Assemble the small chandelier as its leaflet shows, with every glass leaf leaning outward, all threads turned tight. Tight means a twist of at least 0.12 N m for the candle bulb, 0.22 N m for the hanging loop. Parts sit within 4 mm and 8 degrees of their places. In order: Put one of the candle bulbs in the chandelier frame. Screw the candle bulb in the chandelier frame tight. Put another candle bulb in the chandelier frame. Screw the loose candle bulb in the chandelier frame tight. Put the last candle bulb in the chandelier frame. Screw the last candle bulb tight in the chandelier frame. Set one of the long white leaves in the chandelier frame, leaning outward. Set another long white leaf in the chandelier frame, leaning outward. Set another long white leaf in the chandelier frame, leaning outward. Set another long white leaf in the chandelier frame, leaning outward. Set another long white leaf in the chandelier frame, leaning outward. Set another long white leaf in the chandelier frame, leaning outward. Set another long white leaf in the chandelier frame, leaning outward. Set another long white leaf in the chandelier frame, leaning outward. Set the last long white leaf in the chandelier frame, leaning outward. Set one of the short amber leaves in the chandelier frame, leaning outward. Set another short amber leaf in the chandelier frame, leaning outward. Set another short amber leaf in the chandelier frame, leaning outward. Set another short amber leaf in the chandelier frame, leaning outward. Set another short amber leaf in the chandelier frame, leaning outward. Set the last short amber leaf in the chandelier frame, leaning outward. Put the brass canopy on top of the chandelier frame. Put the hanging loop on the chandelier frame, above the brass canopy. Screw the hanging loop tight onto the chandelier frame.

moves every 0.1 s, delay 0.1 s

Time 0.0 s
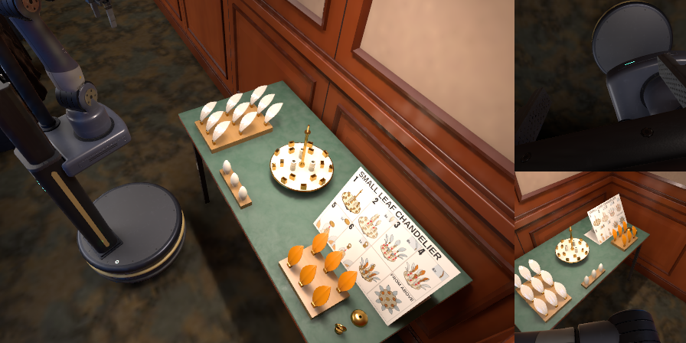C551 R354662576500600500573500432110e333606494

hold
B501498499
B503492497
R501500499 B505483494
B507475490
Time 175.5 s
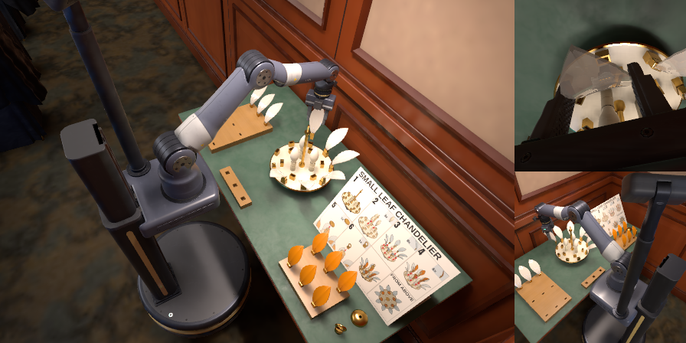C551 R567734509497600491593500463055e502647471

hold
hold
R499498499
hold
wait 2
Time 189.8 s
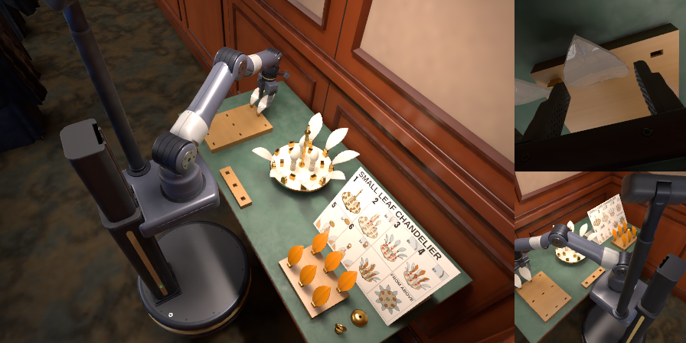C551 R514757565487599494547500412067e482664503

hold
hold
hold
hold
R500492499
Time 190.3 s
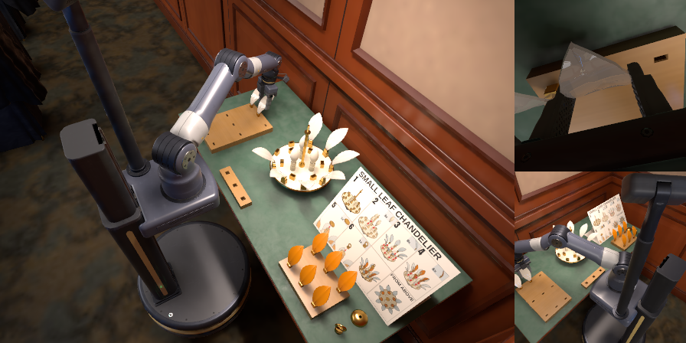C551 R514758565487599494547501412055e482664503

R500480499
R500469499
R500464498
R503465492500495500500
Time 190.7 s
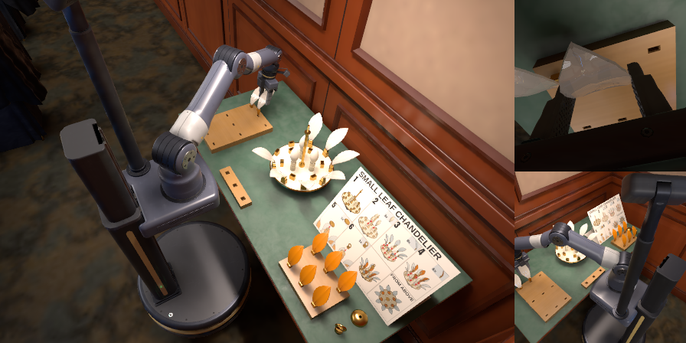C551 R514747565488599494547501412055e481658500

R508470481500486500500
R515478467500477499500
R521485455500469499500
R524489449500464499500
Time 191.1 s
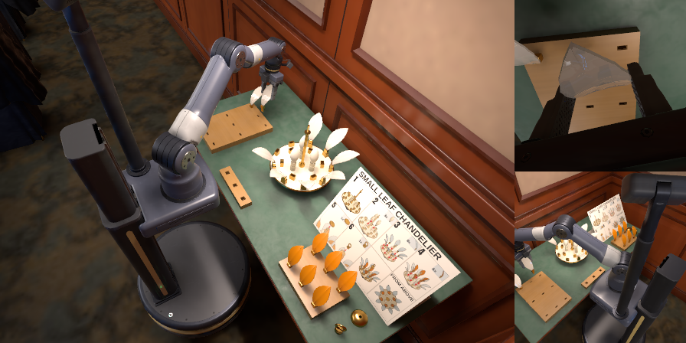C551 R520737552491599491572500431055e481647493

R526490447500462499500
R525490448500462500500
R525490448500462500500
R525490447501462499500
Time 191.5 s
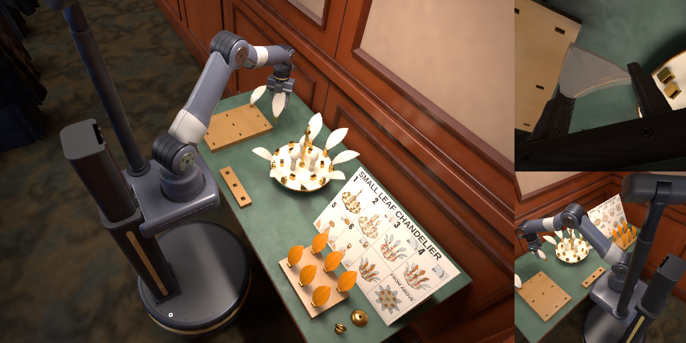C551 R531734530498599489598500482055e483636480

R524490448501463499500
R520495457500468500500
R513505472500479500500
R507509485500489500500
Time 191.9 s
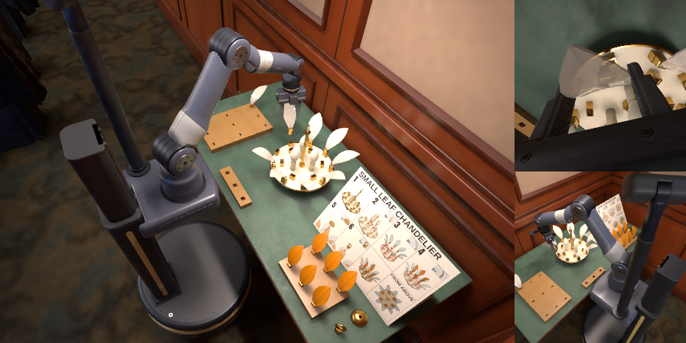C551 R540733512503599490596500527055e485629470

R502505494
hold
hold
hold
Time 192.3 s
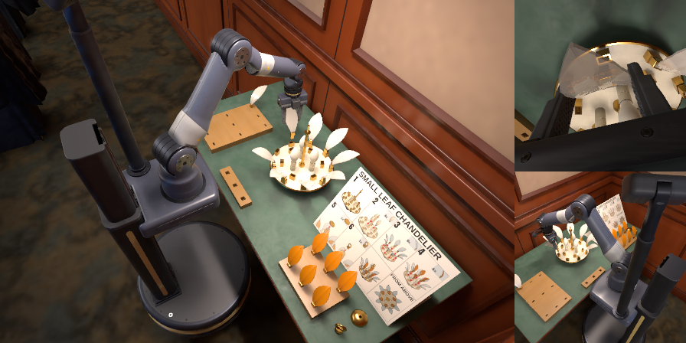C551 R541734510503599490595500530055e485630470

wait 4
R500508499
R500517498
R500519498
R500515499
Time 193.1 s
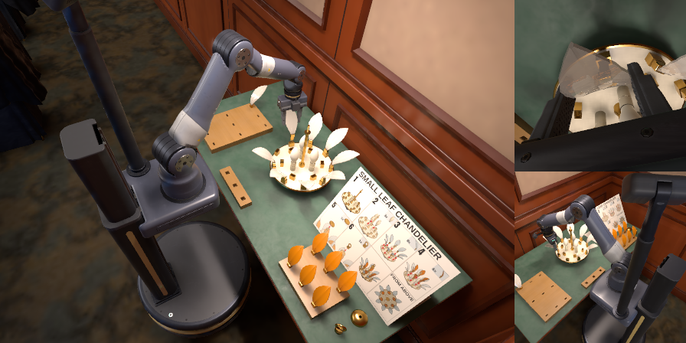C551 R541739510503599490595500530055e487632471

R500514499
R499513499
R499507499
hold
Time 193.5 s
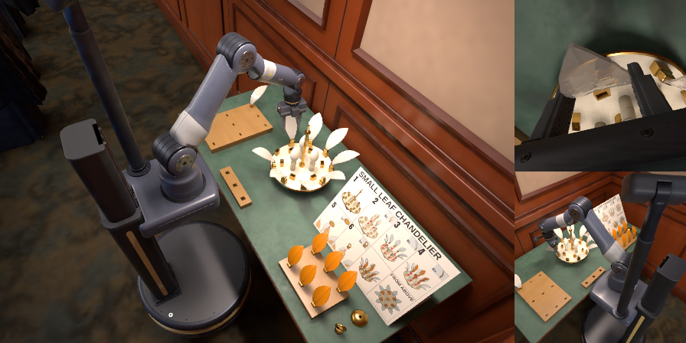C551 R541745510504599490595500530055e489634473

hold
R500501498500500500512
hold
hold
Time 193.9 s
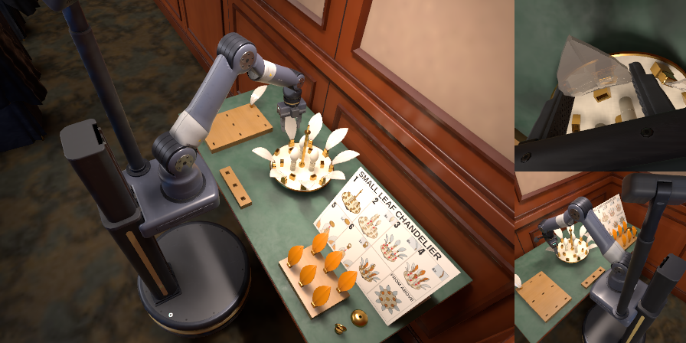C551 R541746510504599490595500530067e489635473

hold
R499491500
R499477501
R495468509500505500500
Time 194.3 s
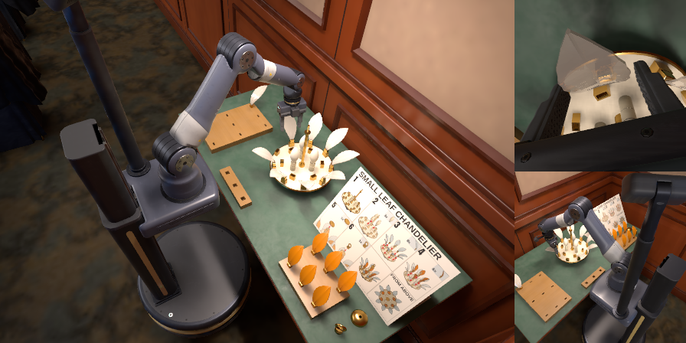C551 R541741510504599490595500530067e488633472

R488468522500513500500
R481476537500520500500
R476486548501527500500
R472495554501531500500
